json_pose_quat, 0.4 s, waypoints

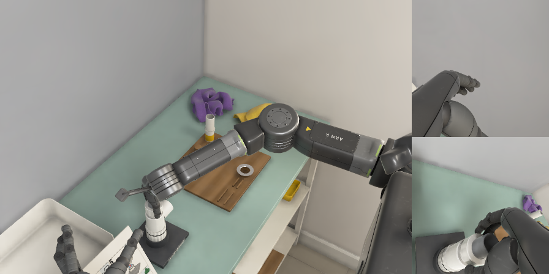R 612 -55 170, -1 -1 -100, 72 -69 0, 51, tips 15 13 124, 24 79 125, 6 79 125, -10 43 56, -22 42 51. L 485 280 521, 42 -89 17, -90 -43 -1, 96, tips 15 12 123, 21 -106 124, 4 -106 125, -13 -107 122, -28 -104 102. Base. Camera 139 614 1142, 32 -68 -66, -90 -44 2
{"right": {"position": [0.612, -0.055, 0.170], "rotation": [0.002, 0.920, 0.391, -0.008], "gripper": 0.051, "thumb": [0.015, 0.013, 0.124], "index": [0.024, 0.079, 0.125], "middle": [0.006, 0.079, 0.125], "ring": [-0.010, 0.043, 0.056], "little": [-0.022, 0.042, 0.051]}, "left": {"position": [0.485, 0.280, 0.521], "rotation": [0.407, 0.540, -0.348, 0.649], "gripper": 0.096, "thumb": [0.015, 0.012, 0.123], "index": [0.021, -0.106, 0.124], "middle": [0.004, -0.106, 0.125], "ring": [-0.013, -0.107, 0.122], "little": [-0.028, -0.104, 0.102]}, "base": [0.000, 0.000, 0.000]}

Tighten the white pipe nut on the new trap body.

{"right": {"position": [0.611, -0.053, 0.170], "rotation": [0.002, 0.686, 0.728, -0.007], "gripper": 0.053, "index": [0.023, 0.081, 0.125], "middle": [0.006, 0.081, 0.125], "ring": [-0.010, 0.040, 0.064], "little": [-0.022, 0.040, 0.055]}, "left": {"rotation": [0.406, 0.540, -0.349, 0.650]}}
